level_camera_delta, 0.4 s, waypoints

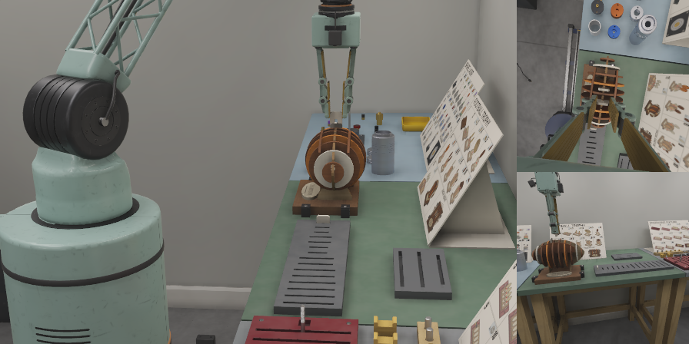R 185 462 2036, -1 100 0, 99 1 -14, 31. Base. Camera 700, -1 29 96, 100 3 0

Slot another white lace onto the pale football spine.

R498519500501500499469 B500500500
